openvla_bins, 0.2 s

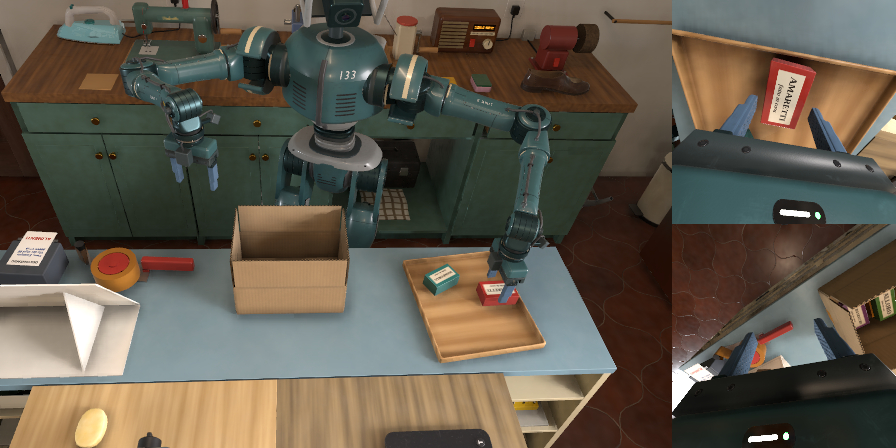R -338 -106 1256, -6 72 69, 96 24 -16, 80. L 411 157 1317, -6 72 69, 13 69 -71, 72. Base. Camera 1056, 6 -72 -69

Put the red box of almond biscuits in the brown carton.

128 128 128 128 128 128 185 127 135 135 127 130 128 167 128 128 128
